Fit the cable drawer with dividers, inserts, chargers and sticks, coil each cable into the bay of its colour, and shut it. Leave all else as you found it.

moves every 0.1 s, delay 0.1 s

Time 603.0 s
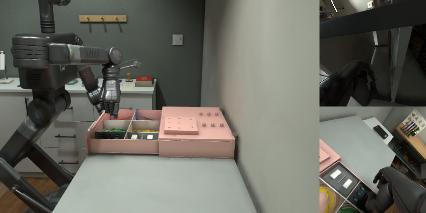C518 R455591507499596526506526404015t518526607i517568608m506544574r490540566l479539559e400526463 L477686601589536473508547588000t518464605i520444609m507456566r490460558l479460553e401615660

hold
Lm500499498r500499499l500499499
hold
hold
L501497505501501501500i503512491r500499499l500499499
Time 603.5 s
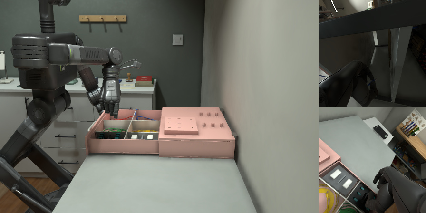C518 R455591507499596526506526404015t518526607i517568608m506544574r490540566l479539559e400526463 L477686601589536473508547588000t518464605i518444609m507455563r490458557l478459551e401615660

L503495510502503501500
L504491518503506502500
L506487524504509503500
L507484529507513505500
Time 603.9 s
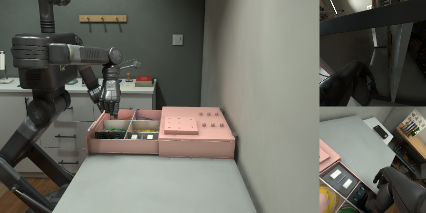C518 R455591507499596526506526404015t518526607i517568608m506544574r490540566l479539559e400526463 L478683606586539468513544589000t518464605i518444609m507455563r490458556l478458551e402613670

L508481531510517505500e527469548
L509478532512522506500e537460545
L510476532514526506500t500493498r499499500
L510475531516528505500
